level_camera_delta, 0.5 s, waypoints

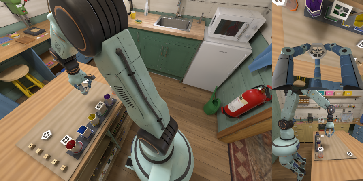R -320 505 408, -1 100 0, -61 0 -79, 43, tips 0 -30 146, 25 15 146, -25 14 146. Base. Camera 669, 0 78 62, 100 0 0

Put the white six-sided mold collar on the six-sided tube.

R608502498500476499485t500507498i489494496m511494496 B500500500
